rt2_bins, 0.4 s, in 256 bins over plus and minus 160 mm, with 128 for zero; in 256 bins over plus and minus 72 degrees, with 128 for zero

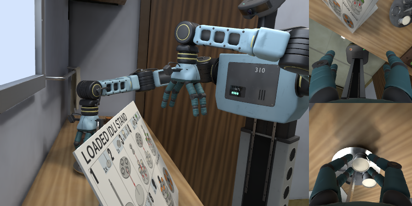R 571 -335 45, 2 9 -100, -90 -44 -6, 33, tips 18 -25 131, 19 24 131, -19 24 131, -19 -24 131. L 408 -58 246, 0 0 -100, 0 -100 0, 112, tips 19 66 131, 19 -66 131, -19 -66 131, -19 66 131. Base. Camera 1002 455 386, -67 -72 -17, -74 67 7

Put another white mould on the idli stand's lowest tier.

0 110 102 147 127 129 143 178 128 128 128 128 128 128 128 128 128 128 127 128 128 128 128 128 128 128 0 128 128 128 128 128 128 128 128 128 128 128 128 128 128 128
